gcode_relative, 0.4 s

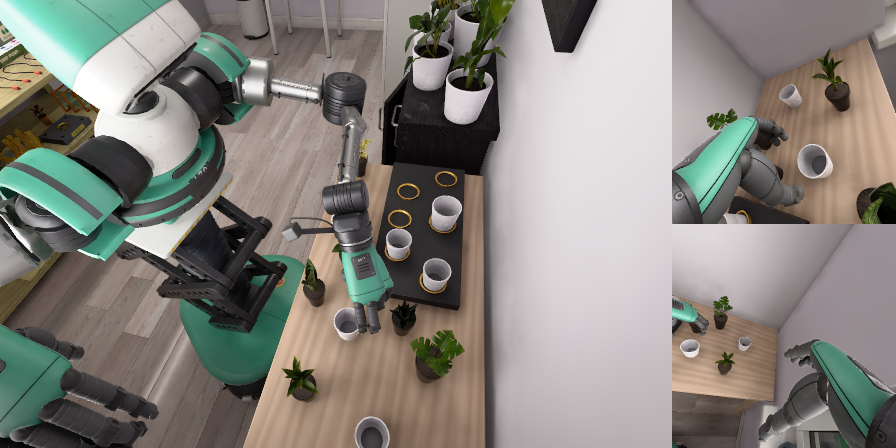R 372 -381 363, 2 14 -99, 99 -15 0, 96, tips 15 -12 123, 21 106 124, 4 106 125, -13 107 122, -28 104 102. L 534 -100 103, -1 -1 -100, -65 76 0, 69, tips 15 -5 124, 24 -89 125, 6 -89 125, -10 -40 66, -21 -39 60. Camera 645 -356 723, -30 54 -79, 91 40 -7

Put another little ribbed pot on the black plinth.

T2 G91 G1 X-3.9 Y-5.4 Z-7.1 A0.1 B-0.2 C-1.0 S69.0
